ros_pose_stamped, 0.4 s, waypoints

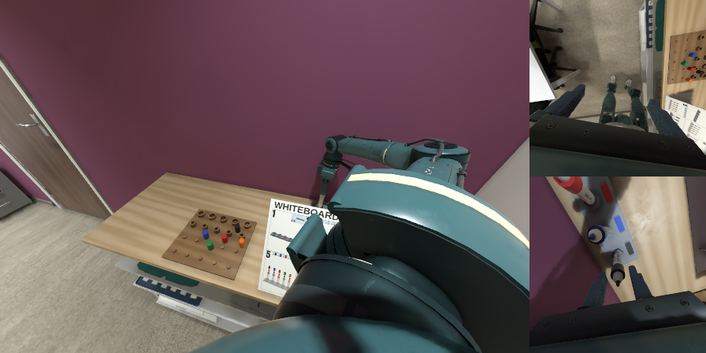R 241 -688 141, 1 0 -100, -18 98 0, 39. L 393 140 443, 0 0 -100, 0 -100 0, 110. Base. Head -52 36. Camera 83 -69 630, 50 -64 -59, -79 -62 0
right_pose: {position: {x: 0.2407, y: -0.6884, z: 0.1412}, orientation: {x: -0.090, y: 0.996, z: 0.000, w: 0.004}}
right_gripper: {position: 0.0389}
left_pose: {position: {x: 0.3929, y: 0.1397, z: 0.4427}, orientation: {x: 1.000, y: 0.001, z: 0.000, w: 0.000}}
left_gripper: {position: 0.1100}
base: {forward: 0.0000, left: 0.0000, turn_left: 0.000}
head: {pan: -0.907, tilt: 0.629}

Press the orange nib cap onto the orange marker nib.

right_pose: {position: {x: 0.2548, y: -0.6727, z: 0.2244}, orientation: {x: -0.134, y: 0.991, z: 0.004, w: 0.003}}
left_pose: {position: {x: 0.3928, y: 0.1398, z: 0.4429}, orientation: {x: 1.000, y: 0.001, z: 0.001, w: 0.000}}
base: {forward: 0.0000, left: 0.0001, turn_left: 0.000}
